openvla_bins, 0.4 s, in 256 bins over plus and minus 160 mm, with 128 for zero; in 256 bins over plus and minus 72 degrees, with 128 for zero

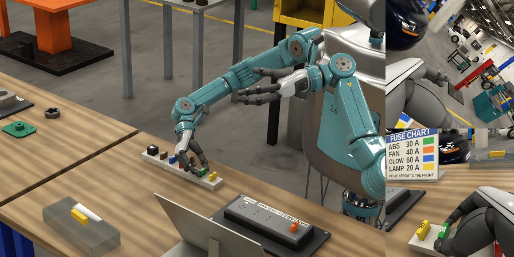R 26 128 1872, 59 80 -12, -63 37 -68, 14, tips 15 26 125, 15 66 126, 6 43 74. L 139 -111 1463, -93 -9 37, 35 -56 75, 96, tips 15 12 123, 21 -106 124, 4 -106 125. Base. Camera 1035, 0 -88 -47

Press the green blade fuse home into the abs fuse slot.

130 101 112 128 128 128 0 131 146 119 132 111 119 128 128 125 128 128 128 128 128 128 255 128 128 128 128 128 128 128 128 128 128 128 128
